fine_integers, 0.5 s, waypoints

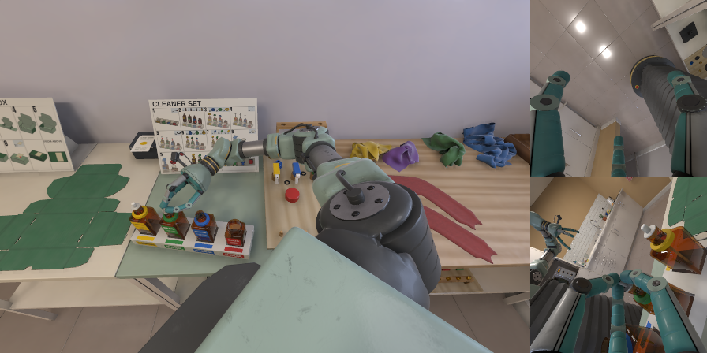R 494 -157 178, 1 99 -16, 3 -16 -99, 4, tips 0 -7 145, 11 5 146, -10 5 146. L 304 430 348, 0 0 -100, 50 -87 0, 142, tips 0 82 147, 71 -41 147, -71 -41 147. Base. Head -52 47. Camera 74 -62 661, 41 -53 -74, -79 -61 0
49425,-15711,17808,-17335,-223,-329,389,0,-675,14525,1051,529,14634,-1029,470,14608,30383,42954,34837,30341,8133,-73,14210,0,8199,14658,7109,-4104,14653,-7108,-4103,14654,0,0,0,-9089,8263

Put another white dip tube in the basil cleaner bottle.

49413,-15720,17560,-17350,-223,-325,0,0,-621,14515,551,420,14431,-428,357,14402,30397,42962,34829,30341,8133,-71,14210,0,8202,14656,7109,-4105,14653,-7109,-4104,14653,4,-2,3,-9067,8261
